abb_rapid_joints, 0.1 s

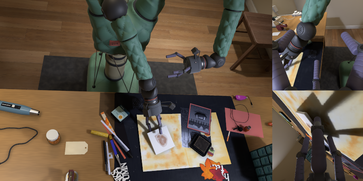R joints -22 55 37 59 44 -18 34, 702 159 33, 69 29 -66, -61 -25 -75, 54. L joints 33 25 21 99 56 79 51, 471 190 224, 16 -98 -15, -91 -21 35, 102. Torso joints 170. Camera 1033 -135 1018, -48 18 -86, 6 98 17
T_ROB_R: MoveAbsJ [-22.3,55.4,36.7,58.8,44.1,-18.4,33.9], vmax, fine, tool0;
T_ROB_R: g_MoveTo 53.6;
T_ROB_L: MoveAbsJ [32.6,24.7,20.8,98.6,56.3,78.9,50.6], vmax, fine, tool0;
T_ROB_L: g_MoveTo 102.0;
Set_torso [170.4];

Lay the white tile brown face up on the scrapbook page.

T_ROB_R: MoveAbsJ [-23.2,56.8,26.2,68.5,61.2,-16.8,18.3], vmax, fine, tool0;
